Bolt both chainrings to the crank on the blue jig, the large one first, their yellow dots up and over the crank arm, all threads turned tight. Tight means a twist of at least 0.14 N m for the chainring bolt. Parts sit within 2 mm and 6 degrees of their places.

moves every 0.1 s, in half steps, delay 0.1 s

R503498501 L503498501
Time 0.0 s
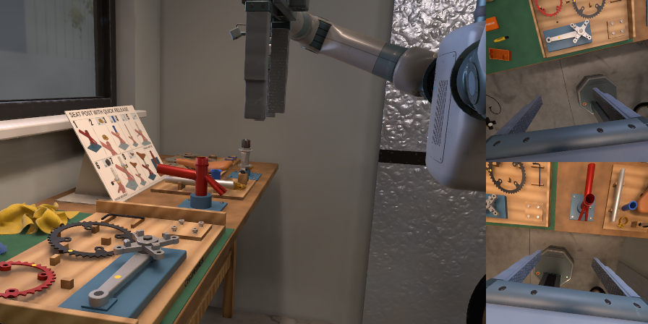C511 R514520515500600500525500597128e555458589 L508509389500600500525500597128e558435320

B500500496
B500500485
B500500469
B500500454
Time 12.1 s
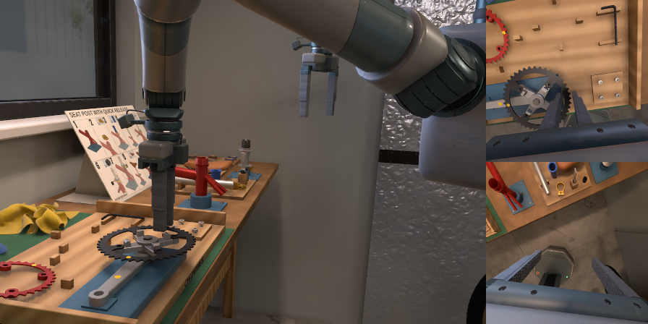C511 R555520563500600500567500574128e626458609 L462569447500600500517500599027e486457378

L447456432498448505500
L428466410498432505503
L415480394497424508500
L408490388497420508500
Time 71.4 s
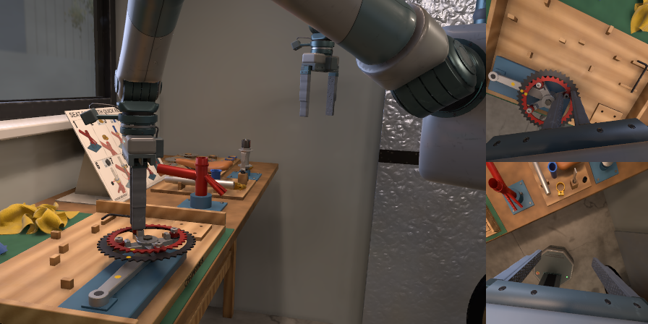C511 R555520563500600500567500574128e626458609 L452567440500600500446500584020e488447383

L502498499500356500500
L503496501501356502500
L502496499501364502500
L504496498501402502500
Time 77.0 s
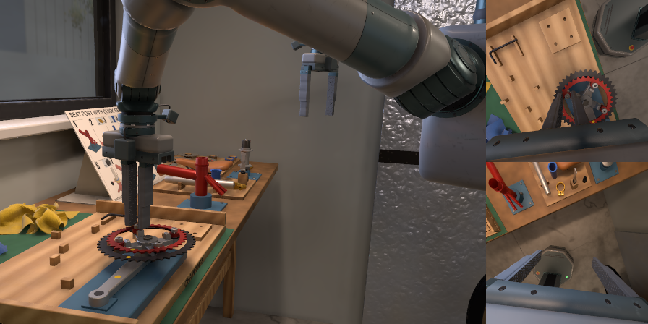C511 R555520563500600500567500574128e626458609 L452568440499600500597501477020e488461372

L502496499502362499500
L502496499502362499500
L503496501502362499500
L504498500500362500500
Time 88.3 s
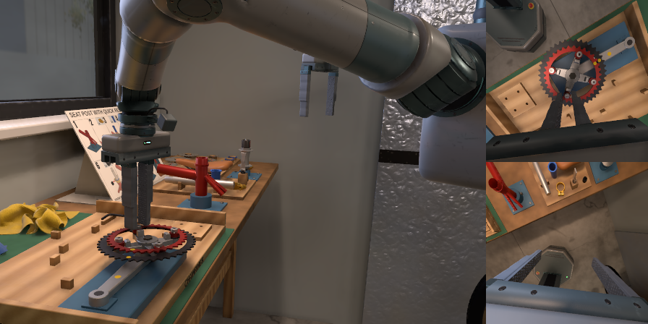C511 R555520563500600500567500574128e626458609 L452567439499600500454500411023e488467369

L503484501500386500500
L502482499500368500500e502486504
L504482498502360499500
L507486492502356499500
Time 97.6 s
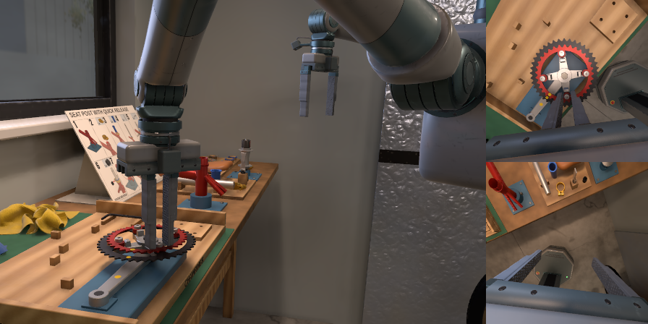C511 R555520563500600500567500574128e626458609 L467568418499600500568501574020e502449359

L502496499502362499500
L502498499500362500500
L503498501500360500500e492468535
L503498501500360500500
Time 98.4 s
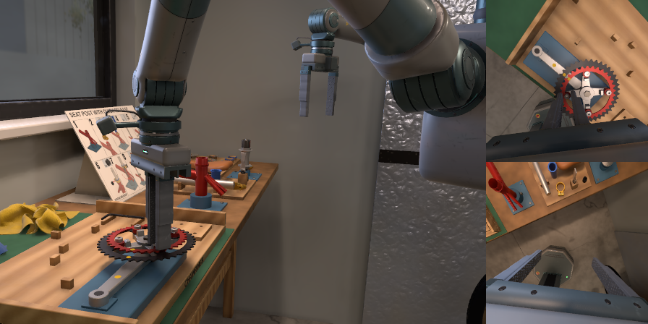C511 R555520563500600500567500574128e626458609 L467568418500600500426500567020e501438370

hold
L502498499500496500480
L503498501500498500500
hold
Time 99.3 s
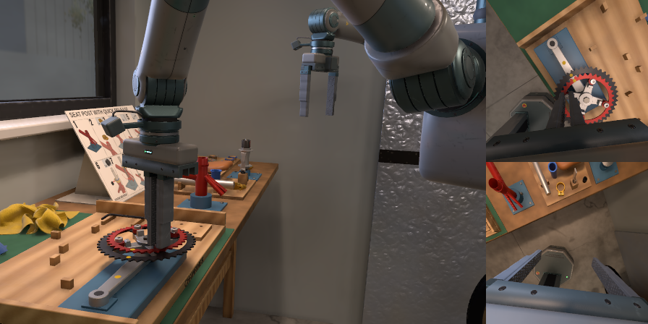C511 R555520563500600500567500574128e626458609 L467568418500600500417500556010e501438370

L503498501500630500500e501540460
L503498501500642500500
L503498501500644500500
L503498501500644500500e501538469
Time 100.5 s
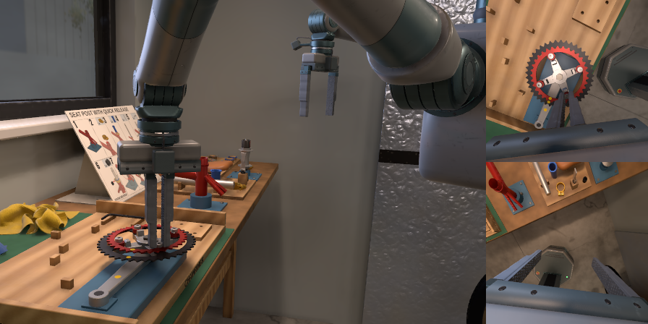C511 R555520563500600500567500574128e626458609 L467568418500600500600500507010e503454355

L502496499500646500500
L502496499500646500500
L502496499501644502500
L502496499501644502500e498518492
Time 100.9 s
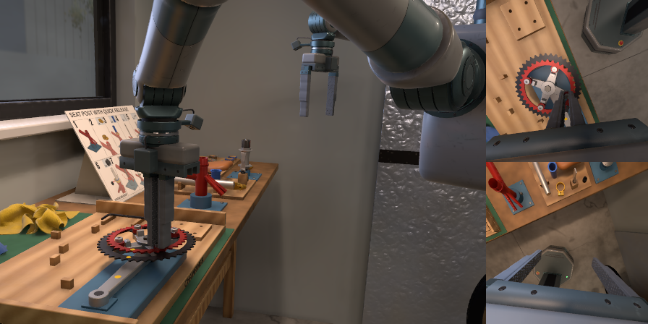C511 R555520563500600500567500574128e626458609 L467568418500600500572500431010e503458353

L502496499501644502500
L502496499499646503500
L502496499499644503500
L502496499501644502500
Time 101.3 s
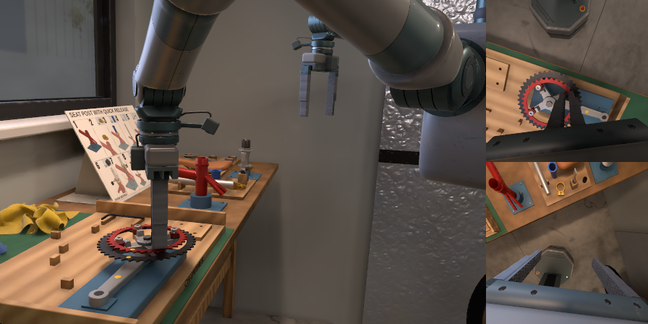C511 R555520563500600500567500574128e626458609 L467568418500600500508500400010e503460352

L502496499500644500500e498514496
L503496501500638500510
L503496501500598500500
L503498501500554500500
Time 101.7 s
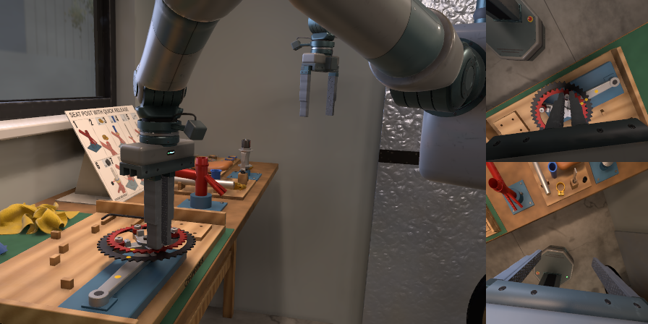C511 R555520563500600500567500574128e626458609 L467568418500600500433500425020e504462351

hold
L504498498500498500500
L504498498500456500500
L504496500500412500500
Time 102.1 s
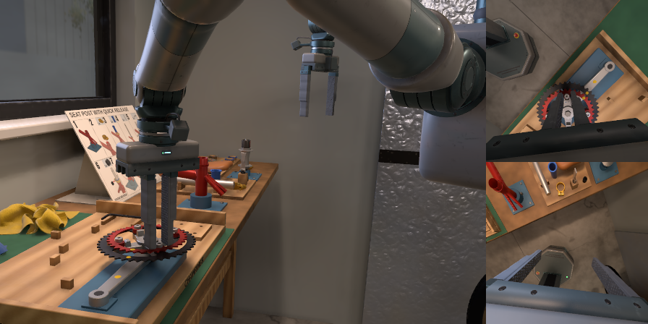C511 R555520563500600500567500574128e626458609 L467568418500600500427500431020e504462351

L503498501500380500500
L503498501500366500500e495490509
L502498499501362502500
L502496499501362502500
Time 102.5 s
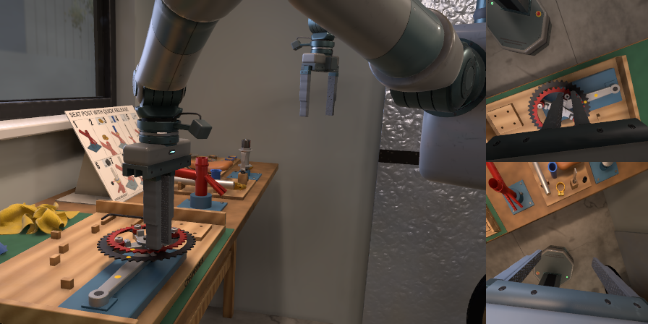C511 R555520563500600500567500574128e626458609 L467568418500600500481500402020e503460352

L504496500500362500500
L504496500500362500500
L502498499500362500500e494488511
L502498499500362500500
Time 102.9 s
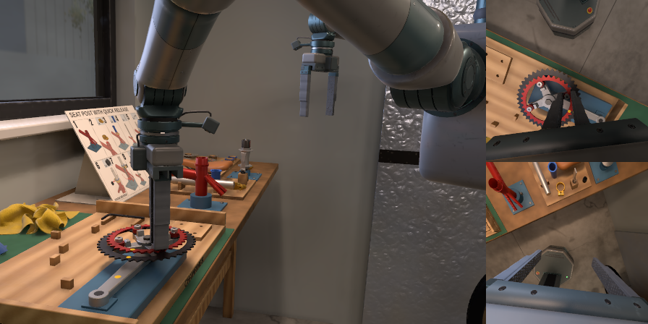C511 R555520563500600500567500574128e626458609 L467568418500600500564500424020e503458353

L502498499500360500500
L502496499500360500500e494484516
L502496499500360500500
L504498500500362500500
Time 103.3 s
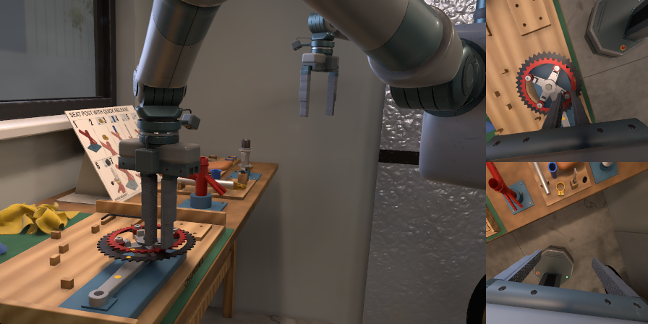C511 R555520563500600500567500574128e626458609 L467568418500600500599500483020e503455355

L504498500500362500500
L504498500500362500500e495478518
L502498499500362500500
L502496499500362500500
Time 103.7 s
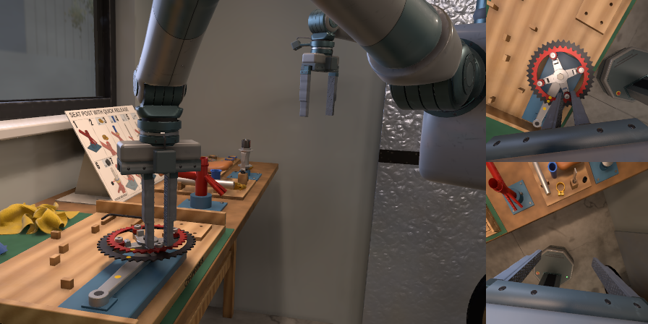C511 R555520563500600500567500574128e626458609 L467568418500600500581500559020e502451358

L503496501501360502500e494472525
L504498500501360502500
L504498500500362500500e494470529
L502498499502368499500
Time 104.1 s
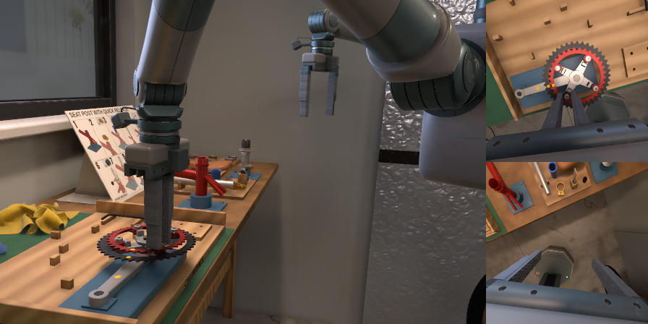C511 R555520563500600500567500574128e626458609 L467568418500600500514500599020e502446362

L502496499500406500500
L502496499500448500500
hold
L503498501501496502480
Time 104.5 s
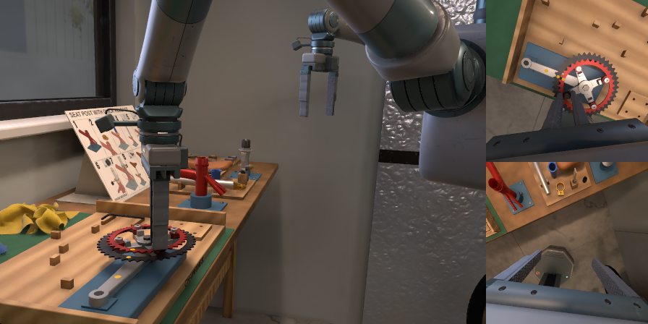C511 R555520563500600500567500574128e626458609 L467568418500600500464500593020e502444364

L503498501
hold
L503498501500500500500
hold
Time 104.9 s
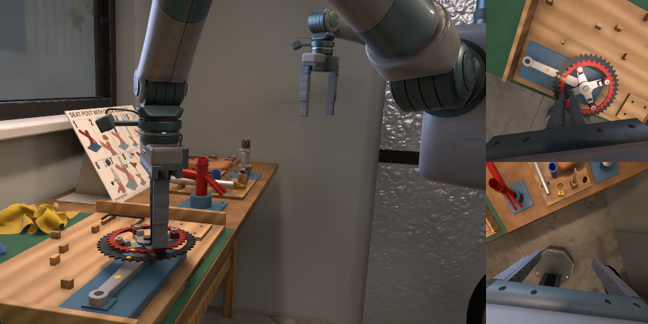C511 R555520562500600500567500574128e626458609 L467568418500600500463500593010e502443364

hold
L503498501500542500500
L503498501500586500500e499522483
L503498501500618500500
L503498501500630500500
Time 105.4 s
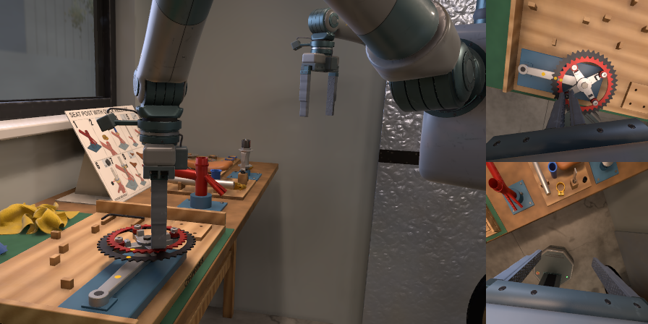C511 R555520562500600500567500574128e626458609 L467568418500600500499500600010e502446362

L503498501500632500500
L503498501500634500500e500530480
L504498500500632500500
L503498501500632500500
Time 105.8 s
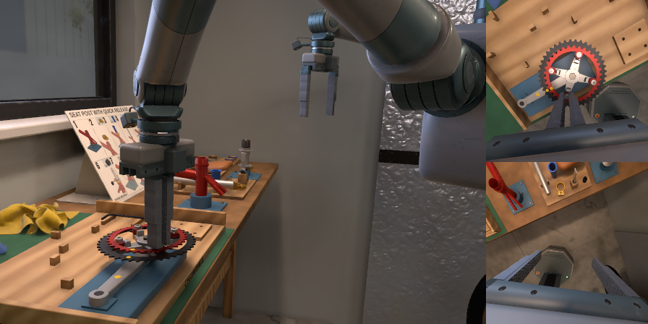C511 R555520563500600500567500574128e626458609 L467568418500600500575500566010e502451358

L503498501500632500500
L502498499500634500500e500524485
L502498499500634500500
L502498499500634500500
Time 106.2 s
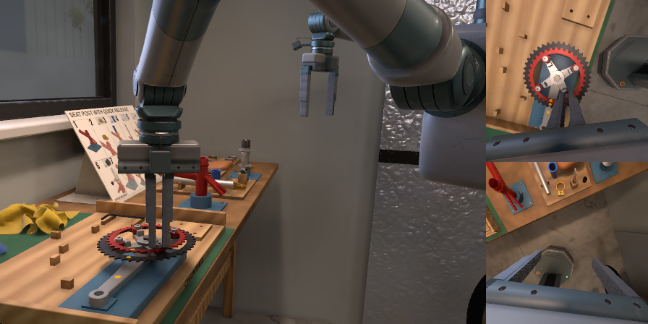C511 R555520563500600500567500574128e626458609 L467568418500600500600500505010e503455355

L502496499500632500500
L502496499500632500500
L502496499501632502500e499518494
L502496499501634502500
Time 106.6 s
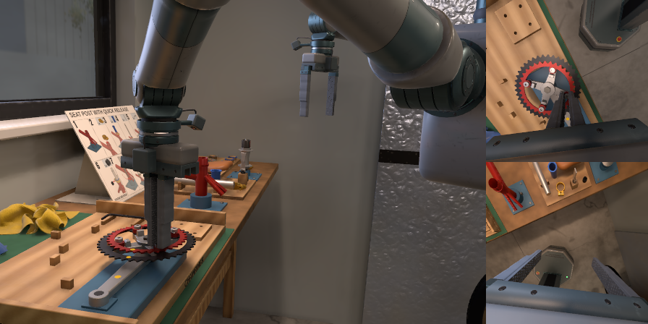C511 R555520563500600500567500574128e626458609 L467568418500600500569500428010e503458353

L502496499501634502500
L502496499501632502500
L502496499501624502500e498514496
L502496499499616503500
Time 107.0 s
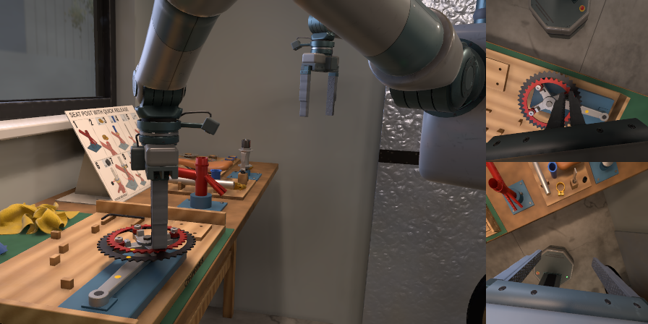C511 R555520563500600500567500574128e626458609 L467568418500600500511500401010e504460352

L502496499499598503500
L502496499498578501500
L503496501500550500500
hold
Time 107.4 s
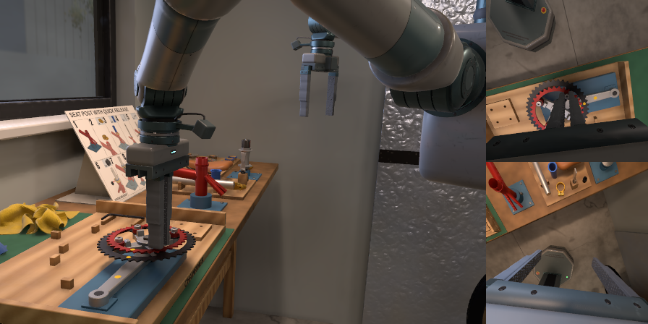C511 R555520563500600500567500574128e626458609 L467568418500600500464500407011e503461351

hold
hold
hold
L502496499500502500512
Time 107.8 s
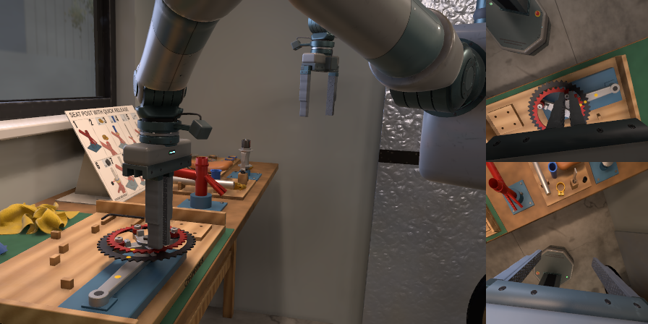C511 R555520562500600500567500574128e626458609 L467568418500600500461500408011e504462351

hold
hold
L504498500
L504498500500496500500
L504496500500476500500
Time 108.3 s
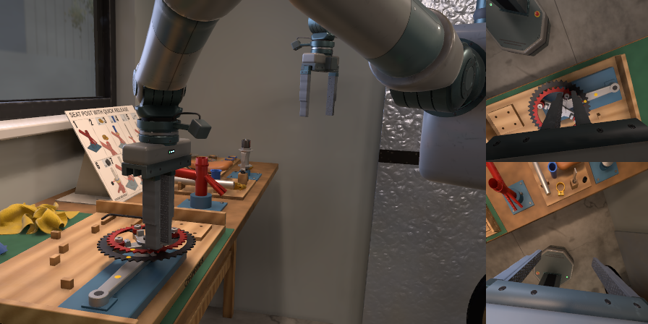C511 R555520563500600500567500574128e626458609 L467568418500600500461500408023e504462351

L502492499500450500500
L502486499500412500500
L503482501500382500500e501476511
L503480501500362500500
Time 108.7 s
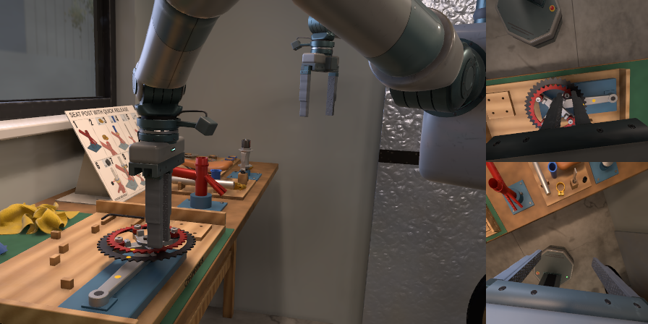C511 R555520563500600500567500574128e626458609 L467566418500600500501500400023e504460352

L504480505500354500500
L505484511500356500500
L506490517500360500500e488482521
L508496523500362500500e483484525
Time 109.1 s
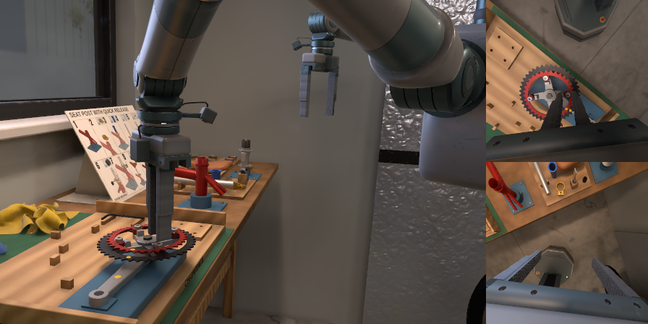C511 R555520563500600500567500574128e626458609 L467564420500600500580500440023e504455354

L508498527500364500500e481482531
L508498527500362500500
L508496527500360500500
L509496529500358500500
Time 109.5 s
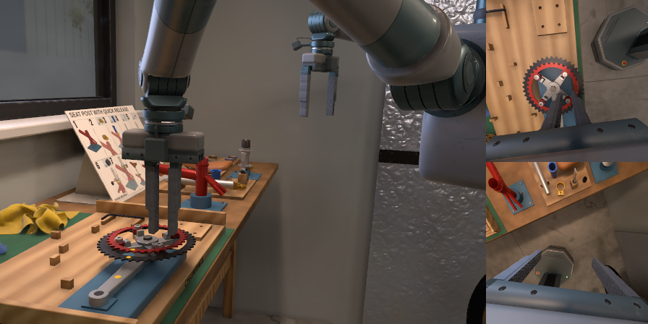C511 R555520563500600500567500574128e626458609 L468564424500600500599500516023e501452359

L509496529501358502500e482472542
L509498529500358500500e482468546
L509498529501358502500e483464550
L509498529502358499500e484464551
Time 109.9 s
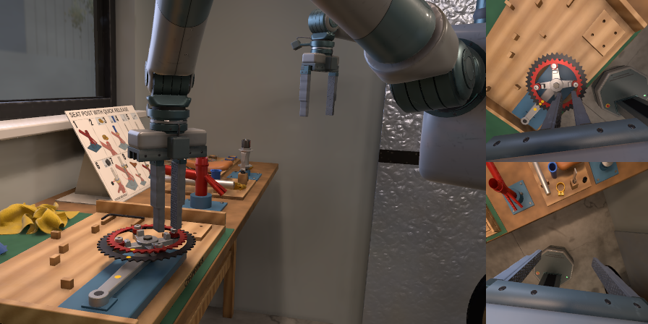C511 R555520563500600500567500574128e626458609 L469564429500600499556501583023e498446366

L509498529502358499500
L509496529502358499500
L506498528501358502500
L507498525501358502500e490456569
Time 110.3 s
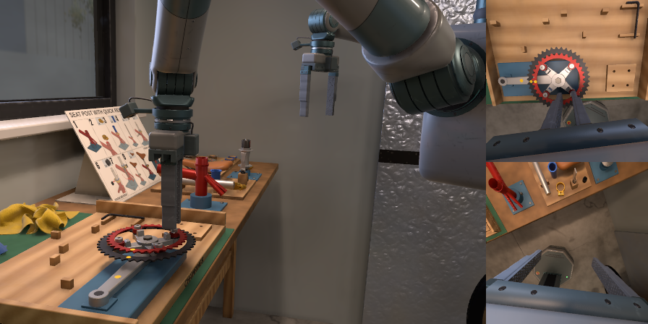C511 R555520563500600500567500574128e626458609 L470564434500600500478500597023e496439376

L507502519501356502500e492456572
L506504513502352499500e494456573
L504508505502350499500
L503508501502356499500
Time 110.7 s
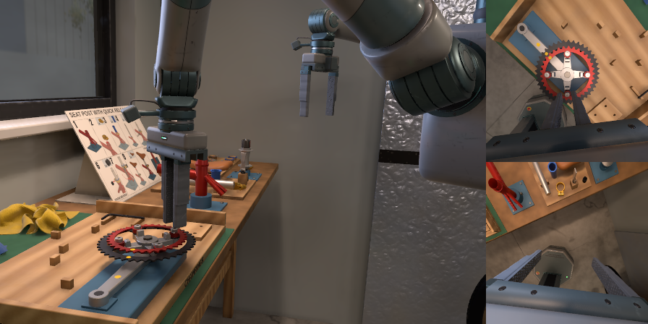C511 R555520563500600500567500574128e626458609 L470565436500600500412500548023e496432388

L503506501501378502500
L503506501501406502500
L503506501500442500500
L503506501
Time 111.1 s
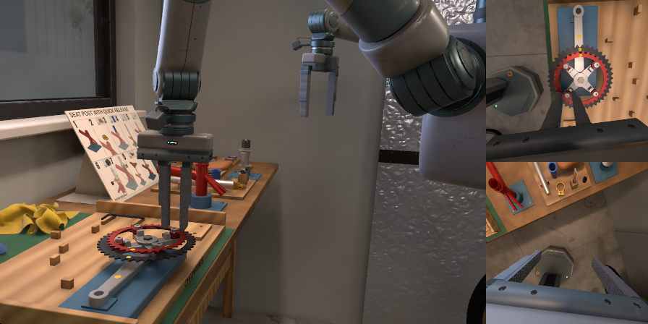C511 R555520563500600500567500574128e626458609 L470566436500600500400500500023e496427397

L502504499
hold
hold
hold
L502500499501498502496
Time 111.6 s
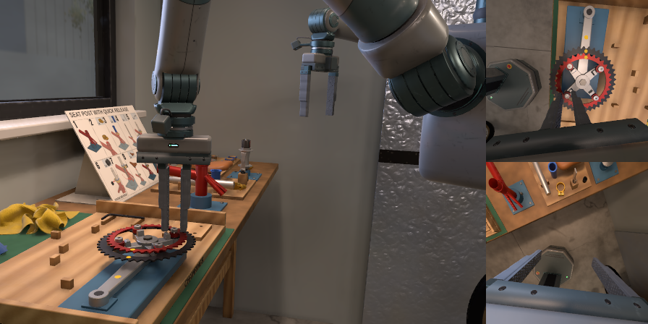C511 R555520562500600500567500574128e626458609 L470567436500600500400500496023e495427398

L502500499501496502478
hold
L502500499
hold
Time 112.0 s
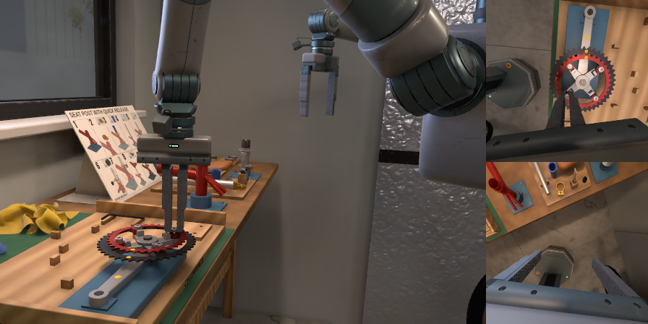C511 R555520563500600500567500574128e626458609 L470567436500600500400500494010e495427398

L502500499500508500500
L502500499498546501500
L502500499498590501500e493528457
L502500499498624501500
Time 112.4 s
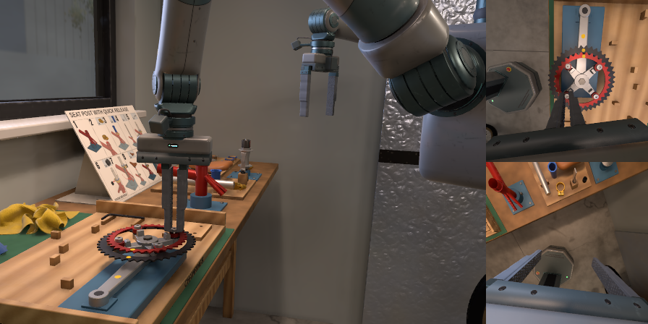C511 R555520563500600500567500574128e626458609 L470567436500600500401500515010e495429395

L502500499500640500500e492546435
L502500499500646500500
L502500499500648500500
L502500499500648500500e494546448
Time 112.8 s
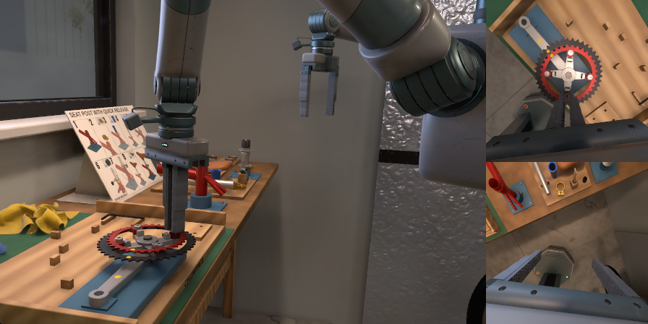C511 R555520563500600500567500574128e626458609 L470567436500600500451500587010e494436385

L500500500500648500500
L500500500500648500500
L500500500500646500500e495540465
L500500500500646500500
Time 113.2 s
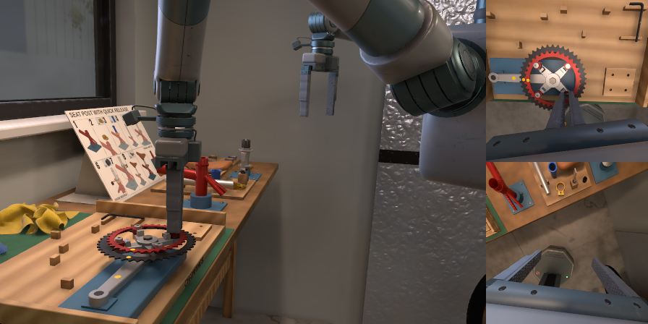C511 R555520563500600500567500574128e626458609 L470567436500600500522500597010e494443377

L500500500501646502500
L500500500501646502500e496532478
L500500500501648502500
L501500502499648503500
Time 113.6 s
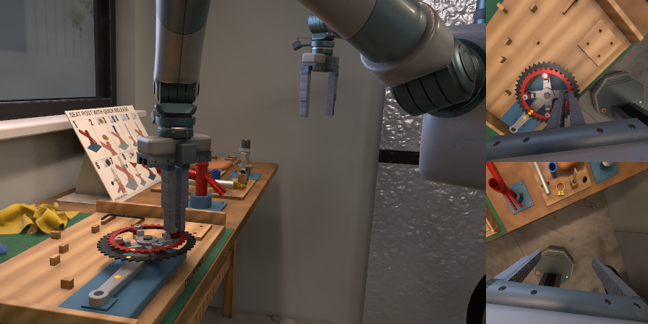C511 R555520562500600500567500574128e626458609 L470568436500600500587500549010e494448372

L501500502499646503500
L501500502499646503500
L501498502500646500500
L503498501500646500500e497522488
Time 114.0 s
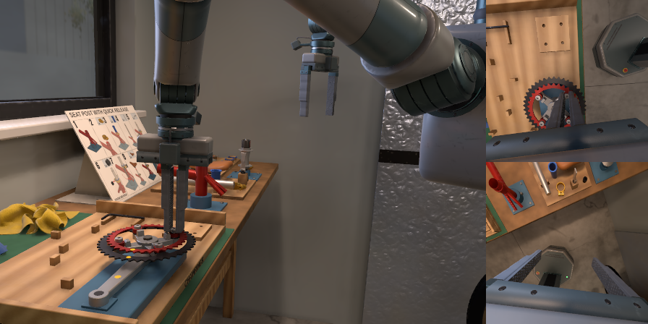C511 R555520562500600500567500574128e626458609 L470568436500600500595500469010e493453369

L503498501500648500500
L503498501500646500500
L503498501500646500500
L503498501500644500500
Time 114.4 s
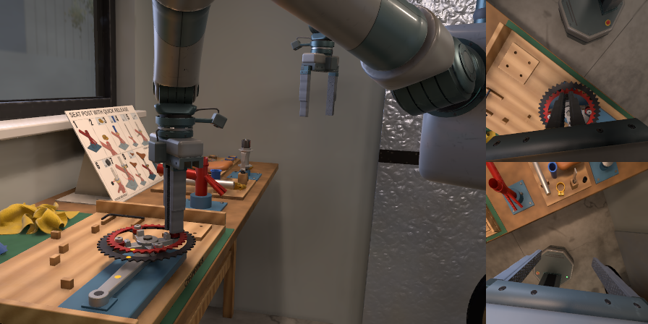C511 R555520563500600500567500574128e626458609 L470568436500600500540500408010e493456367

L503498501500646500500
L503498501500644500500e497514495
L503498501500638500510
L503498501500598500500
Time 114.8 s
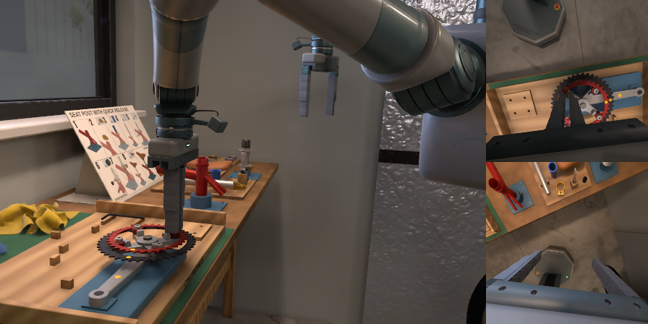C511 R555520563500600500567500574128e626458609 L470568436500600500459500409021e493459365

L502498499501554502500
hold
L504498498500498500500
L504498498500456500500
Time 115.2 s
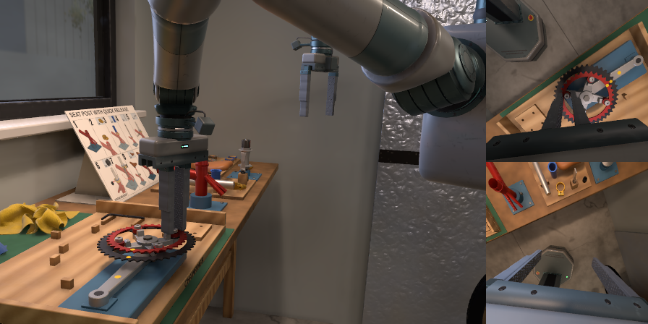C511 R555520563500600500567500574128e626458609 L470568436499600500439500420020e493460364

L503498501500412500500
L503498501500380500500
L502496499500366500500
L504496498500364500500e498480514
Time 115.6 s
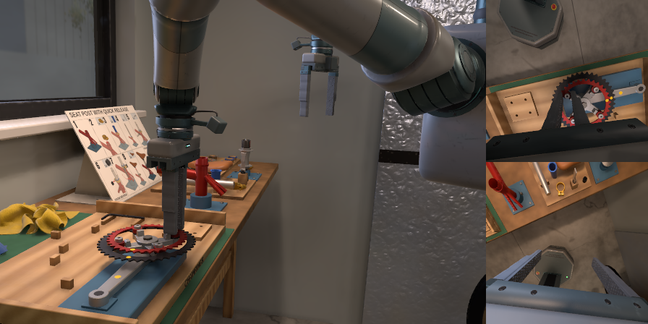C511 R555520563500600500567500574128e626458609 L470568436500600500493500400020e493458365

L504496498501362502500
L504498500501362502500
L503498501500360500500e496478520
L503498501502360499500
